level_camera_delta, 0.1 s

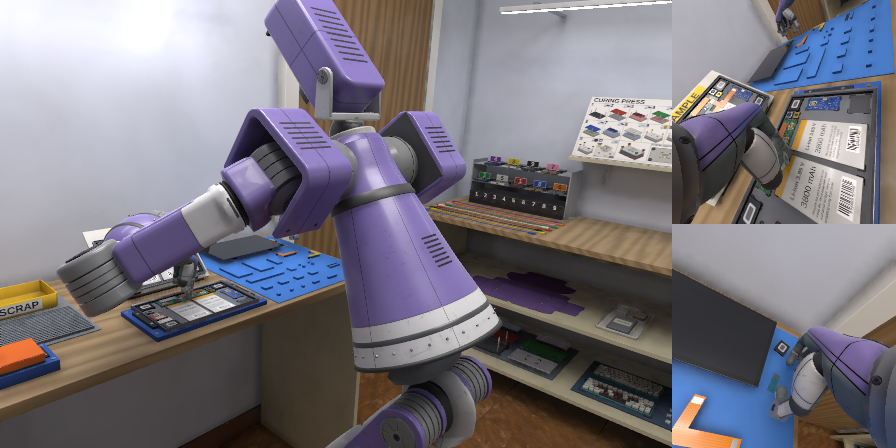R -140 486 1615, -4 100 -4, -61 1 79, 22, tips 17 21 106, 17 73 108, 6 43 74, -10 40 65. L -331 486 1100, -1 100 0, 5 0 -100, 0, tips 21 -44 80, 18 -48 125, 7 -43 74, -10 -40 66. Base. Camera 1316, 1 25 97, 100 -5 0

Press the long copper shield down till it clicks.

R500500500500500500499t500500500i500500500m500500500r500500500 L497489500t501500500i500499500m500500500r500499500 B500500500
